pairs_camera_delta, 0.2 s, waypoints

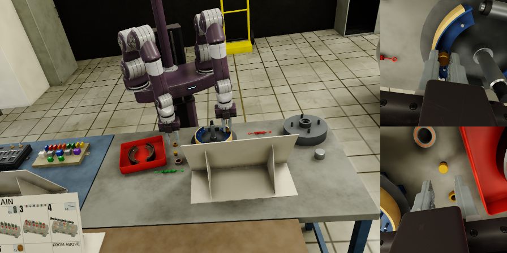R -82 69 1421, 15 82 55, -99 8 14, 32. L 176 8 1410, 14 82 55, -99 9 13, 17. Base. Camera 1773, -15 -82 -55

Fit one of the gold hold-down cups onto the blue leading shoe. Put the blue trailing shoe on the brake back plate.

R: position x=+0 y=+0 z=+0 | L: position x=+1 y=+5 z=+3 grip=-17 | base forward=+0 left=+0 turn_left=+0.0
